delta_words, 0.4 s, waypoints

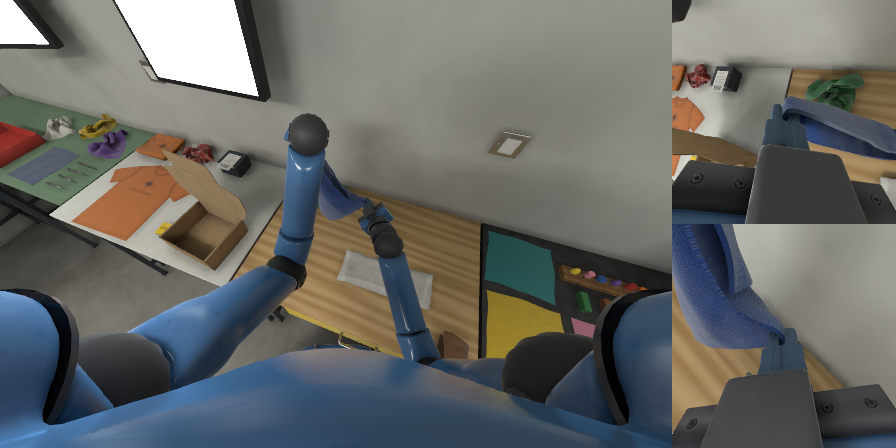R 111 610 498, -14 33 93, 75 -58 31, 4. L -89 401 546, -17 63 75, 85 49 -22, 3. Base. Head 0 56. Camera 1662, 0 83 56, 100 0 0

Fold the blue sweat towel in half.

R right 13 up 17 near 9 tipnear 2 ccw 3 tipright 9 open 2 L left 17 down 15 near 18 tipright 15 close 3 B499500500
